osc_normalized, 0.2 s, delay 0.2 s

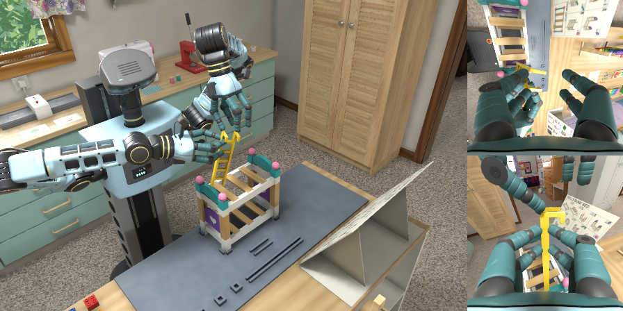R 402 77 383, 32 92 -23, 93 -35 -9, 5, tips 18 -11 130, 19 11 130, -19 11 130, -19 -10 131. L 432 110 450, 32 0 -95, 95 0 32, 49, tips 18 33 131, 19 -32 131, -19 -31 132, -19 33 131. Base. Camera 1071 -427 923, -63 53 -57, 66 75 -4

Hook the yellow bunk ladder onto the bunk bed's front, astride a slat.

[0.000, 0.000, 0.000, 0.000, 0.000, 0.000, 1.00, 0.000, 0.000, 0.000, 0.000, 0.004, 0.011, 0.000, 0.000, 0.000, 0.000, 0.000, 0.000, -0.013, -0.001, 0.011, -0.001, -0.009, -0.008, 0.13, 0.000, 0.000, 0.000, 0.000, 0.000, 0.000, 0.000, -0.007, -0.005, 0.000, 0.000, 0.000, 0.000, 0.000, 0.000]
